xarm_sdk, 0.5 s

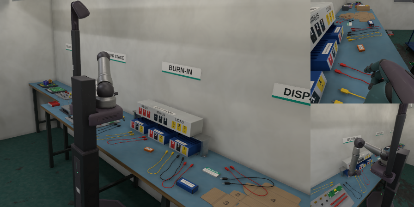R 350 215 154, 54 -18 -82, -32 -95 0, 72, tips 15 -12 123, 15 106 124, 6 44 74, -10 40 66, -21 39 60. Base. Camera -786 -1359 887, 66 69 -29, 73 -68 5
arm.set_servo_cartesian([350.4, 215.1, 154.1, -179.9, -34.7, -18.7])
arm.set_gripper_position(636)
arm.move_thumb(15.1, -12.3, 123.0)
arm.move_index(15.5, 105.5, 123.8)
arm.move_middle(5.9, 43.7, 74.2)
arm.move_ring(-9.7, 40.4, 66.4)
arm.move_little(-21.2, 39.2, 60.0)
base.move(0.0, 0.0, 0.0)

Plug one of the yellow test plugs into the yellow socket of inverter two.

arm.set_servo_cartesian([384.1, 209.1, 88.1, -179.9, -34.7, -19.2])
arm.set_gripper_position(371)
arm.move_thumb(15.3, 9.4, 124.7)
arm.move_index(15.5, 82.4, 125.5)
arm.move_middle(5.9, 43.6, 74.1)
arm.move_ring(-9.8, 39.9, 67.1)
arm.move_little(-21.0, 38.9, 60.6)
